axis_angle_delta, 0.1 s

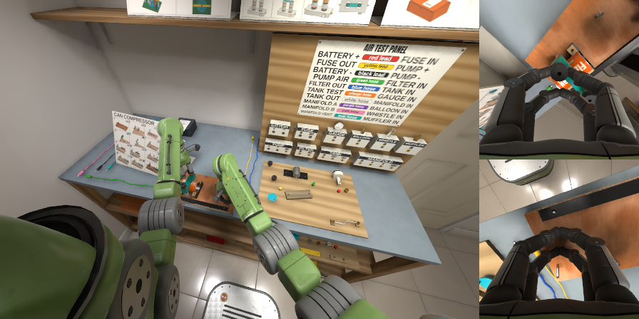R 478 159 32, 0 1 -100, 28 96 1, 0, tips 19 -4 145, 18 5 145, -18 5 145, -18 -4 145. L 522 371 125, 0 0 -100, -74 -68 0, 20, tips 18 18 147, 18 -18 146, -18 -4 142, -18 7 142. Base. Camera 107 18 747, 65 15 -74, 23 -97 0

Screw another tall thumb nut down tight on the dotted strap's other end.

right position: -0.1 -0.2 -1.2; rotation: -0.96 -0.10 -0.25 0.5; thumb: 0.0 2.6 -1.6; index: 0.0 -3.6 -2.6; middle: 0.0 -3.4 -2.4; ring: 0.0 3.4 -2.5
left position: 0.9 0.5 -0.1; rotation: 0.00 0.00 -1.00 29.0; gripper: 0.5; thumb: 0.0 -1.7 -0.7; index: 0.0 2.4 -1.0; middle: 0.0 1.0 -0.5; ring: 0.0 -1.0 -0.5
base: 0.0 0.0 0.0
